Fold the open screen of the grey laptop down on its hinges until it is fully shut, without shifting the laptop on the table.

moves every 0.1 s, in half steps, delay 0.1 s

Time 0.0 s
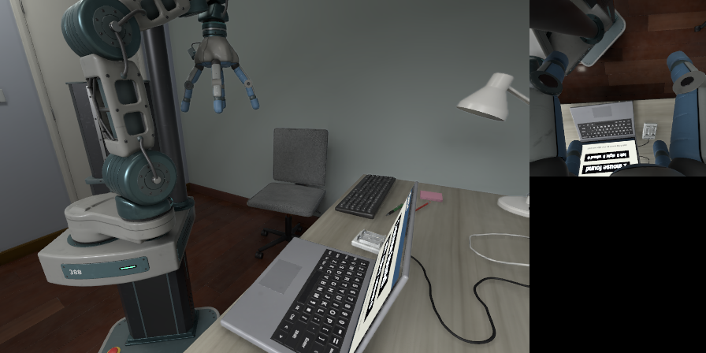C518 R471506425500600500599500511160t500407658i593500658m500593658r407500658e431472373

hold
R506502492502500498500
R517504481504500494500
R533508461506498490500
R550512444508498486500
R562516428506498486500
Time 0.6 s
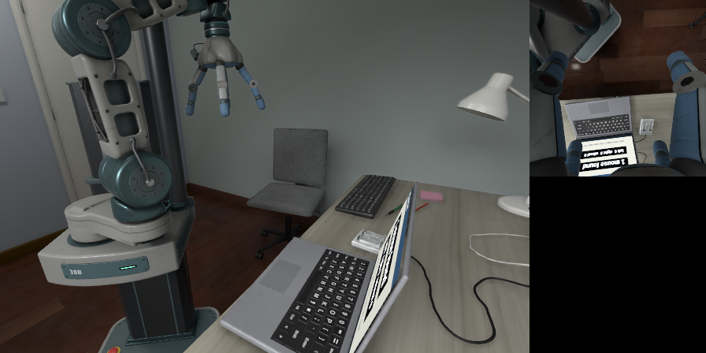C518 R475507421504600503599496511160t500407658i593500658m500593658r407500658e429472370

R569516422504498486500
R573518420502498486500
R573520420500498486500
R573520418498500488500
R575518418496500490500
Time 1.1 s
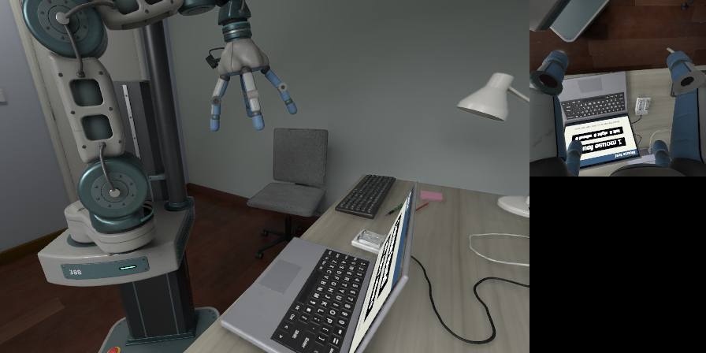C518 R496512399516598507598483513160t500407658i593500658m500593658r407500658e424472365

R573516422496498492500e519500521
R564516430494498492500e519500539
R560514434494500492500e524500551
R564514428492500494500e536500555
R571518422490500496500e549500546
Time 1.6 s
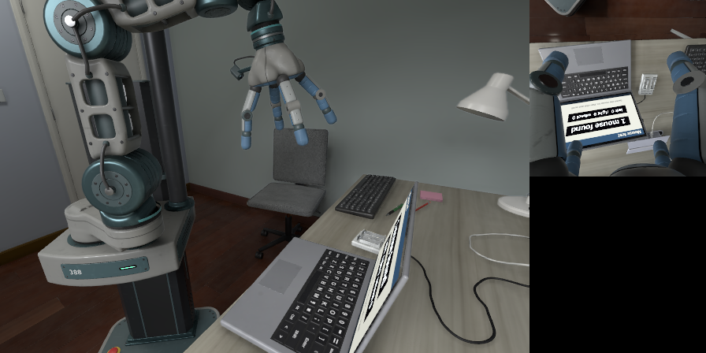C518 R512517382522597504596477515160t500407658i593500658m500593658r407500658e429472370

R575520422488498494500e557502534
R575522420486498494500e561504524
R573524422484500495500
R573528424484500495500
R574532426484498495500
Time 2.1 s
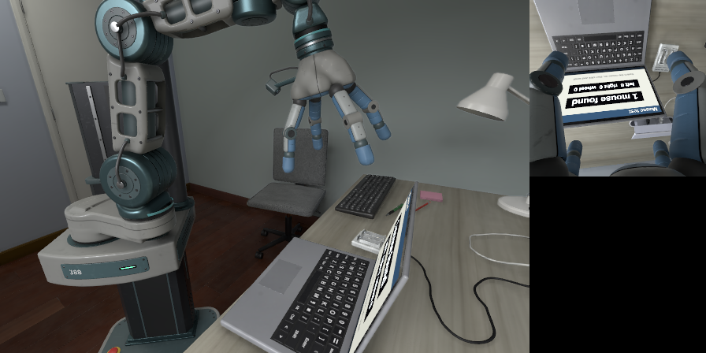C518 R534524359526596494595475519160t500407658i593500658m500593658r407500658e445473376

R572536426484498495500
R570540432486498498500
R562540442486498498500
R543536461488498498500
R525528481
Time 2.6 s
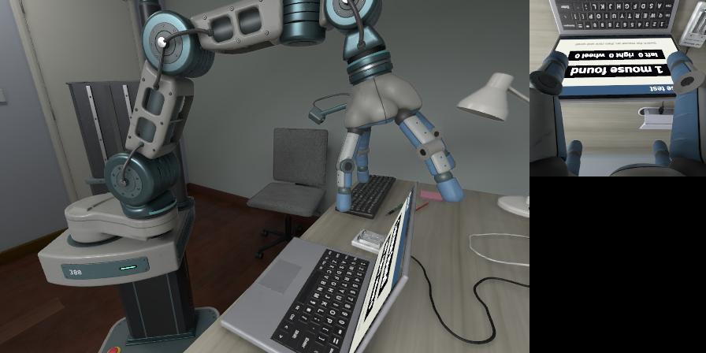C518 R552534341528595484594476524160t500407658i593500658m500593658r407500658e464479373

R510514492496500498500
R504504498
hold
hold
R504514498
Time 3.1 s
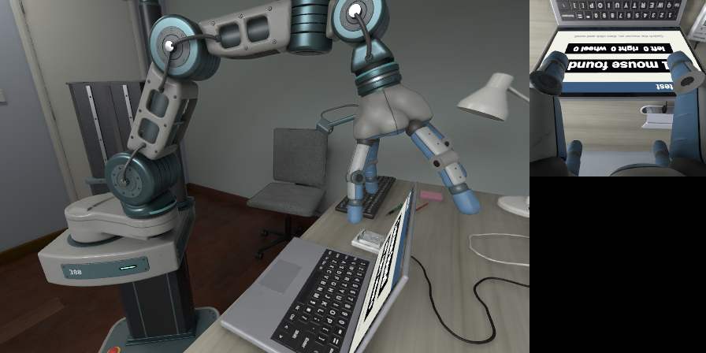C518 R554536340529594482594476525160t500407658i593500658m500593658r407500658e467480373

R506532496
R512560494500500498500
R516582493
R516594493498500498500
R514594494498500496500
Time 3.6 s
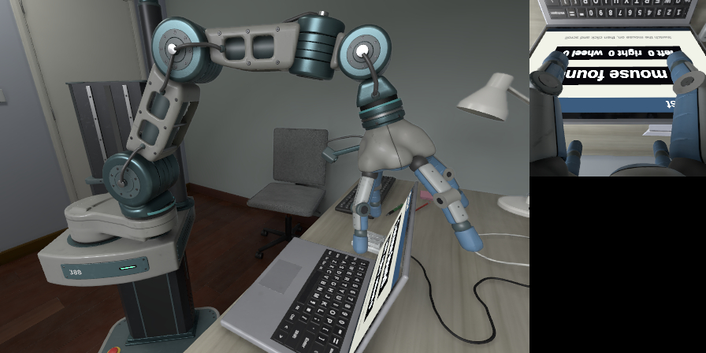C518 R557551338530594481594475525160t500407658i593500658m500593658r407500658e468482371

R510574496498498496500
R504552496496498494500
R502532498492500488500
R502516498489500482500
R500506500487500480500
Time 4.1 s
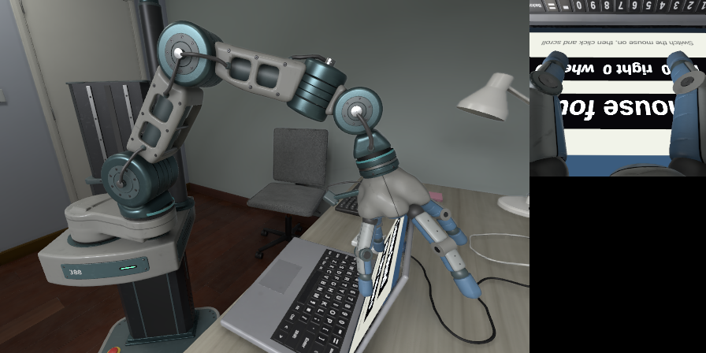C518 R560566337537590477591469527160t500407658i593500658m500593658r407500658e471483370

R492502506487500478500
R473498517483500475500
R455498529483500473500t500503501i497500501
R435504542489500482500
R414512553498500496500t500502501
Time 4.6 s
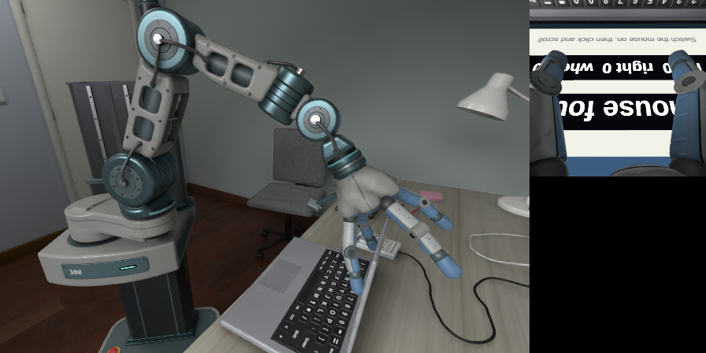C518 R556564339549581469586459530160t500406657i595500657m500594657r406500657e461478374

R406524559506500510500t500500501m500499501r501500501
R406534559509500518500t500499500i501500500e449486526
R408542557513500522500m500498501r502500501
R410548557515500525500
R416554551517500527500
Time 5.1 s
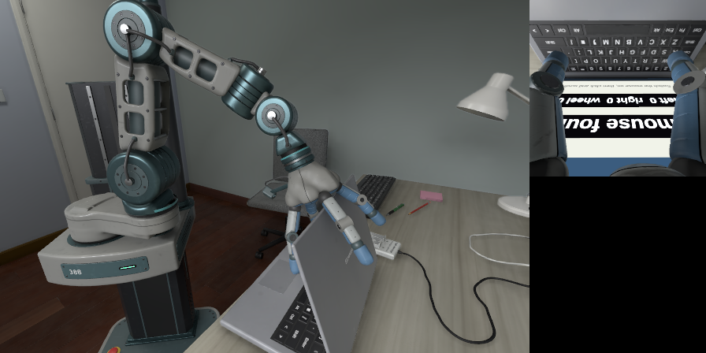C518 R530568355539589476591467527160t500406658i594500657m500594658r406500657e446472380

R424556548517500529500i499500500r502500500
R441550538519500533500m500499500
R455542529521500533500r501500500
R459540525523500535500
R459546523523498537500
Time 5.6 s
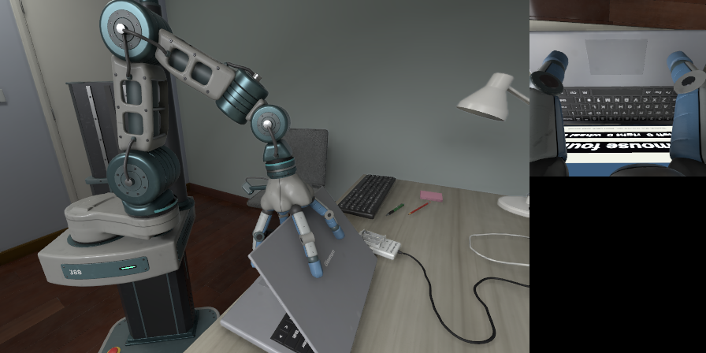C518 R514577365517598490596486523160t500406658i593500657m500596656r404500656e444472380

R467550517521498535500m500496502r505500503
R476550511519500529500m500495502r505500503
R484546507515500525500r505500503
R490540504511500518500m500494502
R492532502510500514500m500494503r505500502
